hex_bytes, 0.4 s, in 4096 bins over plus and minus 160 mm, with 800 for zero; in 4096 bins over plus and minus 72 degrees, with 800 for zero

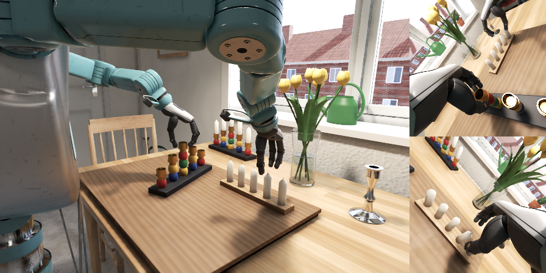R 173 244 690, 0 100 0, 67 0 74, 52, tips 15 13 124, 24 80 125, 6 80 125. L -73 220 851, 0 100 0, -98 0 -17, 35, tips 15 -22 124, 24 -71 125, 6 -72 125. Base. Camera 374, 0 23 97, 100 0 0

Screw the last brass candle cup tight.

8008008008008008007508008008008008008008008008007F77FE7FE80180133CA37800800800800800800800800800800800800
